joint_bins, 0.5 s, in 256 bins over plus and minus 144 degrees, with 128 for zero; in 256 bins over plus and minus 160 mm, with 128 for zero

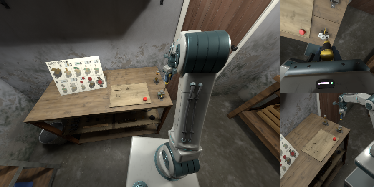R joints -14 21 -20 98 8 62 -42, 552 -18 220, 0 0 -100, 54 -84 0, 32. Torso joints 524. Camera 0 156 691, 64 4 -77, 7 -100 0

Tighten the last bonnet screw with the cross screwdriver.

118 130 116 128 134 129 181 54 128
